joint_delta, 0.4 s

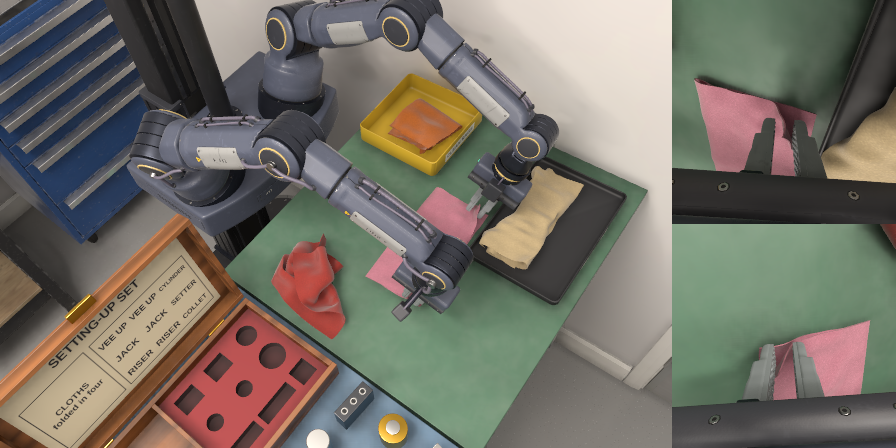R joints -19 72 -30 46 13 85 92, 588 -108 25, -31 4 -95, -95 -4 30, 16. L joints -9 65 -20 53 14 80 91, 581 136 26, -28 -27 -92, 95 4 -30, 16. Torso joints 525. Camera 889 -548 1091, -41 38 -83, 78 62 -10

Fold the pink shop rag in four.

R482461493547497444498500 L484466496535491452484500
